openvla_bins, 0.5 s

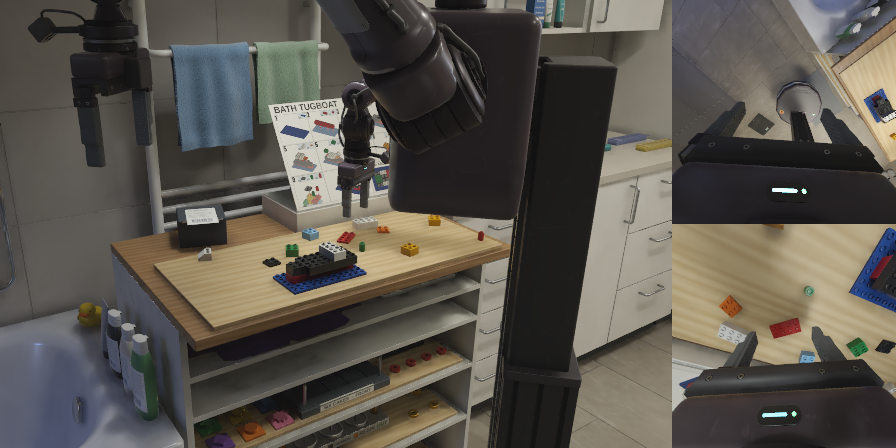R 50 -42 1595, -1 94 34, -51 29 -81, 78. L -280 -102 821, -1 94 35, 21 -34 92, 110. Base. Camera 618, 1 -94 -35

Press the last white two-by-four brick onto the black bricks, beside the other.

142 121 179 127 197 154 182 128 128 128 128 128 128 255 128 128 128
